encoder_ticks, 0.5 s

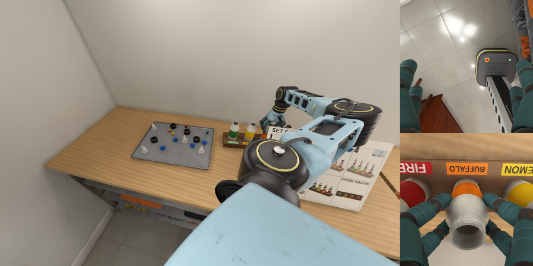R joints 86 122 -104 69 98 -75 -85, 102 -739 114, 0 0 -100, 85 52 0, 34, tips 19 -24 131, 19 26 131, -19 26 131, -19 -24 131. L joints 105 70 -94 103 -83 98 -57, 454 342 265, 0 0 -100, 0 -100 0, 112, tips 19 66 131, 19 -66 131, -19 -66 131, -19 66 131. Torso joints 781. Base. Head -54 44. Camera 99 -68 625, 42 -58 -70, -81 -58 0
3027,3431,867,2833,3166,1198,1076,34,19,-24,131,19,26,131,-19,26,131,-19,-24,131,3242,2844,974,3218,1107,3166,1403,112,19,66,131,19,-66,131,-19,-66,131,-19,66,131,781,0,0,2048,1428,2551

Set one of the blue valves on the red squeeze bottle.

2968,3439,1028,2883,3149,1089,1136,52,19,-34,131,19,34,131,-19,34,131,-19,-33,131,3242,2843,974,3218,1107,3166,1402,112,19,66,131,19,-66,131,-19,-66,131,-19,66,131,781,0,0,2048,1430,2551
